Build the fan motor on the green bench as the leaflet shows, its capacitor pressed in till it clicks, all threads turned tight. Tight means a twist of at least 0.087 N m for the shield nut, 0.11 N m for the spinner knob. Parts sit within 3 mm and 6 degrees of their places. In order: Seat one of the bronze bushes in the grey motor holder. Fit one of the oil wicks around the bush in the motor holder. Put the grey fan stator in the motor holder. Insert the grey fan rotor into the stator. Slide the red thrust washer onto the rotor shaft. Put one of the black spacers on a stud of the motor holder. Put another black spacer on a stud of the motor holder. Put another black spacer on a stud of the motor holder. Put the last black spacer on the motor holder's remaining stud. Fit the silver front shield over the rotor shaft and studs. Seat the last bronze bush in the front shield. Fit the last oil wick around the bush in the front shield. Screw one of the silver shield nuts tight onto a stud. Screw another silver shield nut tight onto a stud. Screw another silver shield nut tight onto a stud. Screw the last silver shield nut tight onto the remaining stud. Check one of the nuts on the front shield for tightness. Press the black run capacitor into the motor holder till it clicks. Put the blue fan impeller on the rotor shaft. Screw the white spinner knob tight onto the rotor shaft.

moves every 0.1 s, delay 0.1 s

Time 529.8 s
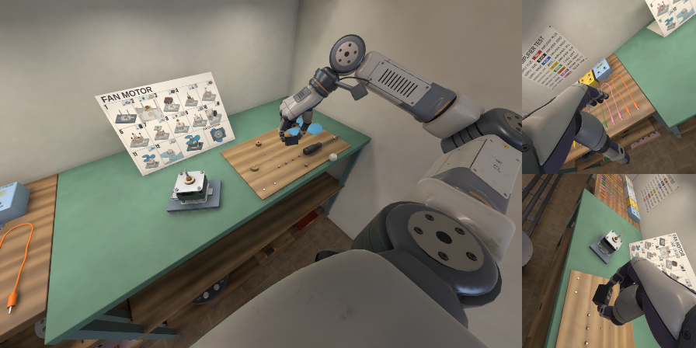C547 R520575358499599511402501481018t515524624i514569625m506545562r490543556l478542551e609551320 L370556238500600500559500419096t515512623i521394624m504394625r487393622l472396602e385550147

R437501487509530500500
R436501488510530499500e446494546
R436502488510531498500e431490550
R436502488510531497500e415485549
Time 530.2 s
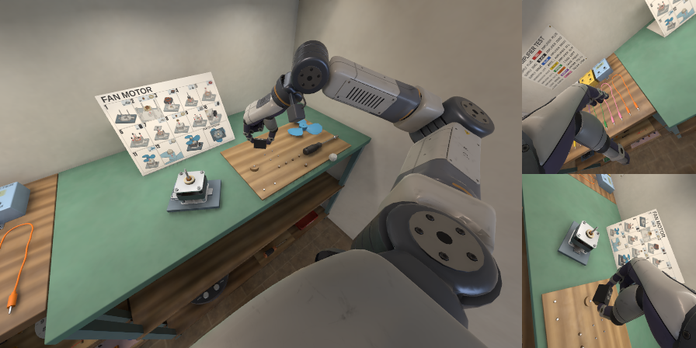C547 R496574353506597521402502520018t515524624i514569625m506545562r490543556l478542551e595550333 L370556238500600500559500419096t515512623i521394624m504394625r487393622l472396602e385550147

R435503488509531497500
R434504489509531496500
R434506489508531494500e385482519
R435509488508531493500e386473503
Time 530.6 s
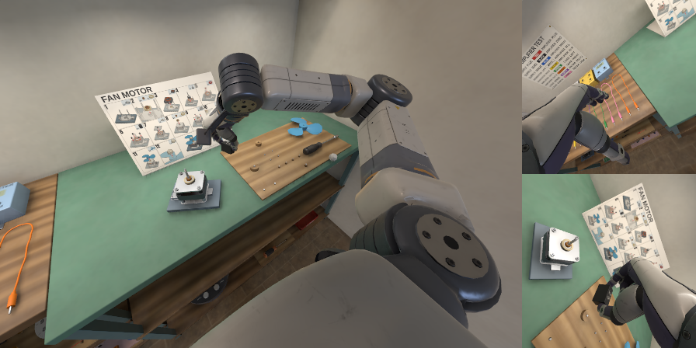C547 R473575350519594527418501557018t515524624i514569625m506545562r490543556l478542551e562545349 L370556238500600500559500419096t515512623i521394624m504394625r487393622l472396602e385550147

R436511489507531492500e393464487
R437514489507530492500e396462472
R437518490506530492500e401468460
R441526490505529492500t500521494i504479493e406479451
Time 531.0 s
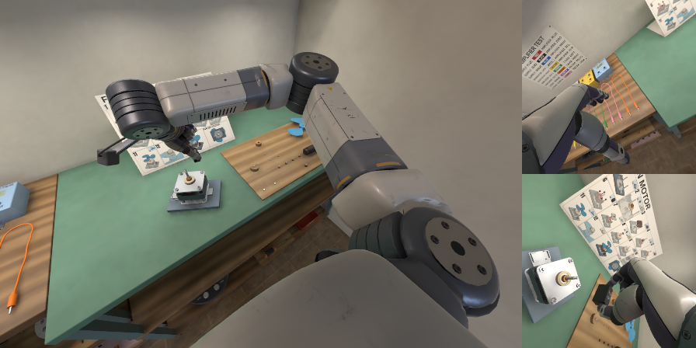C547 R449579345539589523447501585018t515524624i514569625m506545562r490543556l478542551e520533347 L370556238500600500559500419096t515512623i521394624m504394625r487393622l472396602e385550147

R445532492504527492500e416504451
R456544494503522494500e433540463
R469554496501517495500e453565475
R485555499500511497500e473561486
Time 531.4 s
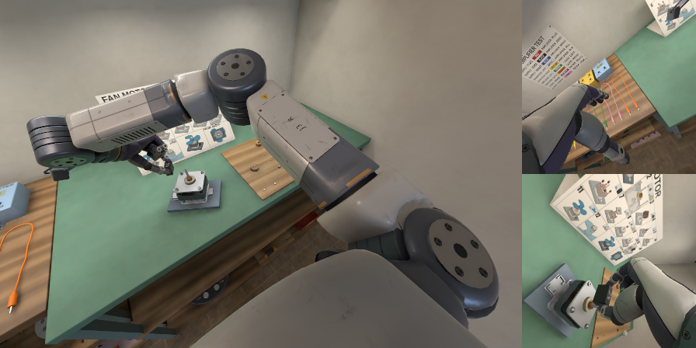C547 R429590342554584512479500598018t513524624i516569625m506545562r490543556l478542551e488533330 L370556238500600500559500419096t515512623i521394624m504394625r487393622l472396602e385550147

R495544500500506498500t504521495i502479494e487544492
R500531500e497529498
R501522499e500523500 Le500501500
R500514500
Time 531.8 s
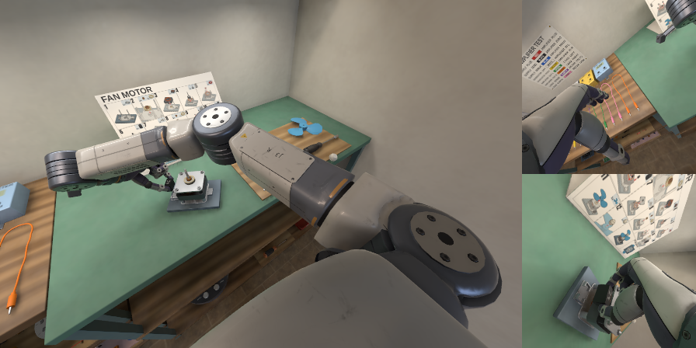C547 R425607341557582505490500600018t513524624i515569625m506545562r490543556l478542551e481552325 L370555238500600500559500419096t515512623i521394624m504394625r487393622l472396602e385550147

R500508501
R501505500
hold
hold
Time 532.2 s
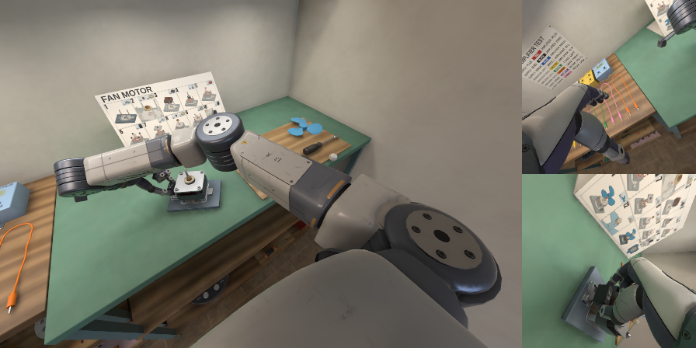C547 R425611341557582506490500599018t514524624i515569625m506545562r490543556l478542551e481556326 L370556238500600500559500419096t515512623i521394624m504394625r487393622l472396602e385550147

hold
R499501501503501496500
R498504501505502492500e485502483
R498506500507503490500e480501477
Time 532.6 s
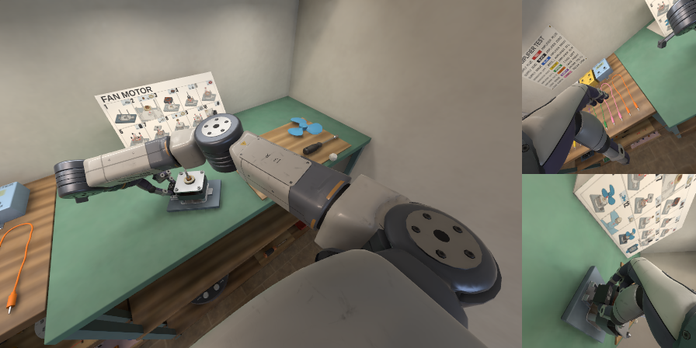C547 R425611341559580507491498600018t514524624i515569625m506545562r490543556l478542551e480556325 L370555238500600500559500419096t515512623i521394624m504394625r487393622l472396602e385550147

R498505500507503490500e479499475
R499503500505502493500t504521494
R499503500
R500503500
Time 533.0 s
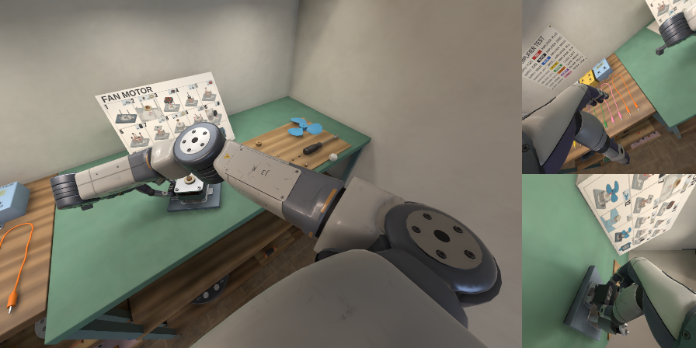C547 R425613342568572510494492599018t514524624i515569625m506545562r490543556l478542551e473556317 L370556238500600500559500419096t515512623i521394624m504394625r487393622l472396602e385550147

R500503500
R500501498
R500500497
R500500498497500500500
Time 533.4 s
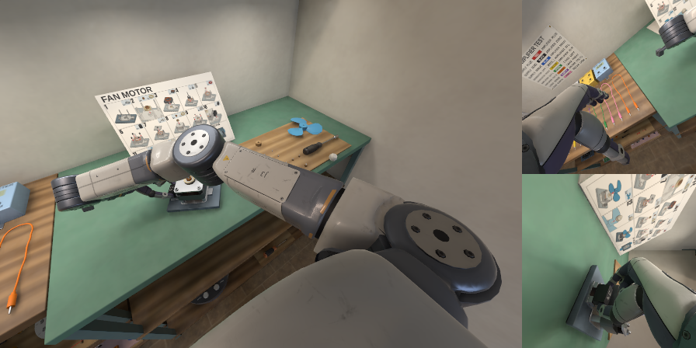C547 R425614341569572510493492599018t515524624i515569625m506545562r490543556l478542551e473557316 L370556238500600500559500419096t515512623i521394624m504394625r487393622l472396602e385550147

R500501501494500500500
R500501502493501500500
R499501502e500506500
R498500501498500501500e503506502
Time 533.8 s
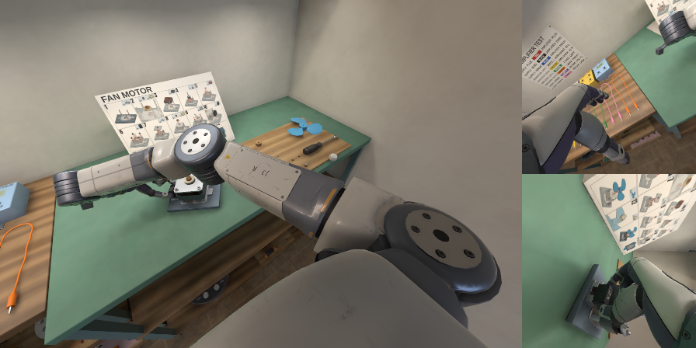C547 R425614341569573505494498600018t516524624i515569625m506545562r490543556l478542551e473557317 L370556238500600500559500419096t515512623i521394624m504394625r487393622l472396602e385550147

R498500500500500504500e505505506
R500500500500500510500e515503518
R502499501499500515500
R504499501498500516500
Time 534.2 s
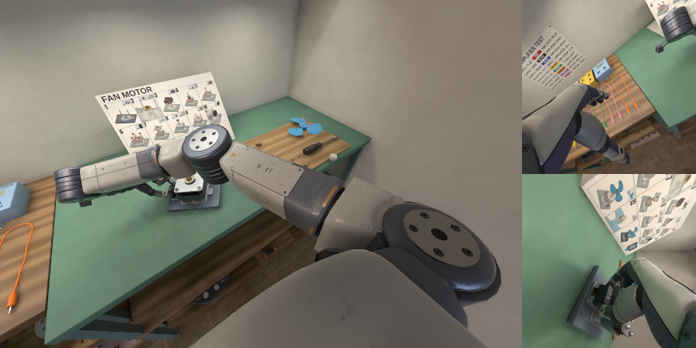C547 R424614341563578505494498600018t514524624i515569625m506545562r490543556l478542551e475559319 L370556238500600500559500419096t515512623i521394624m504394625r487393622l472396602e385550147

R504499501498500515500
R503500500499500512500
R502501501499501509500
R500502501500501501500
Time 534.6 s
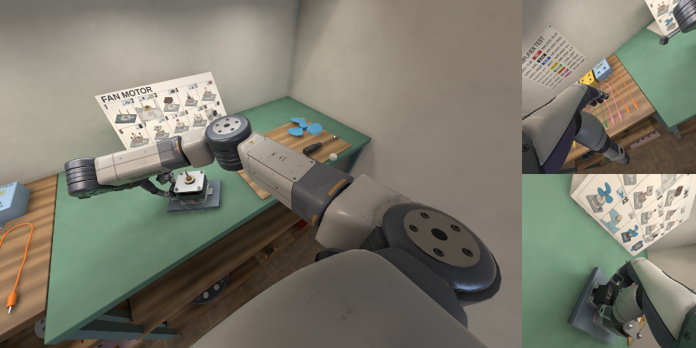C547 R425614342547588504494499600018t514524624i515569625m506545562r490543556l478542551e484558329 L370555238500600500559500419096t515512623i521394624m504394625r487393622l472396602e385550147

R499503500500500495500
R499503500500500494500
hold
hold
